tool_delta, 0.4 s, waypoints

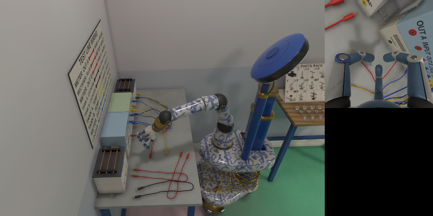R -148 1025 949, -55 83 6, -31 -27 91, 23, tips 0 -20 132, 17 10 133, -17 10 132. Base. Camera 1134, -2 63 78, 100 3 0

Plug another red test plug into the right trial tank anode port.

R523371540502496501501t500500500i501500500m499500500 B500500500
